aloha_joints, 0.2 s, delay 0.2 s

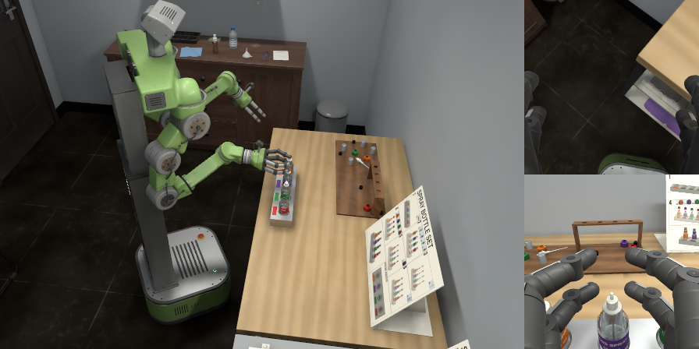R joints -14 -48 26 130 -49 -58 165, 442 -285 159, 87 -49 -10, -49 -87 -1, 25, tips 18 -20 147, 18 20 147, -18 20 147, -18 -21 147. L joints -1 -53 88 86 27 -103 130, 498 218 104, 58 9 -81, 15 -99 0, 126, tips 18 74 147, 18 -74 147, -18 -74 147, -18 74 147. Torso joints 665. Base. Camera -202 -1494 1254, 31 70 -65, 92 -39 2
[-0.009, -0.922, 1.530, 1.503, 0.466, -1.799, 2.268, 1.00, 0.018, 0.074, 0.147, 0.018, -0.074, 0.147, -0.018, -0.074, 0.147, -0.018, 0.074, 0.147, -0.244, -0.832, 0.461, 2.273, -0.857, -1.007, 2.880, 0.20, 0.018, -0.020, 0.147, 0.018, 0.020, 0.147, -0.018, 0.020, 0.147, -0.018, -0.021, 0.147, 0.665, 0.000, 0.000, 0.000]

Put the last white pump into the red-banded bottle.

[-0.009, -0.922, 1.530, 1.502, 0.466, -1.799, 2.268, 1.00, 0.018, 0.074, 0.147, 0.018, -0.074, 0.147, -0.018, -0.074, 0.147, -0.018, 0.074, 0.147, -0.245, -0.845, 0.593, 2.350, -0.689, -1.123, 2.701, 0.20, 0.018, -0.021, 0.147, 0.018, 0.020, 0.147, -0.018, 0.021, 0.147, -0.018, -0.021, 0.147, 0.665, 0.000, 0.000, 0.000]
